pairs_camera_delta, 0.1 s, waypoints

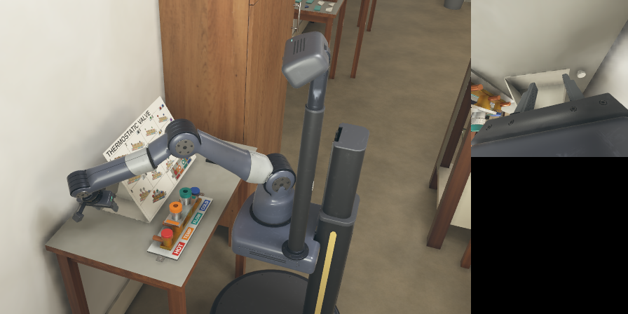R -442 173 1676, 12 41 91, -98 -8 17, 53. Base. Camera 1218, 3 -81 -59

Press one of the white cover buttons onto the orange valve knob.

position x=-46 y=-9 z=+43 rotation rx=+4.0 ry=-11.6 rz=-7.2 | base forward=+0 left=+0 turn_left=+0.0
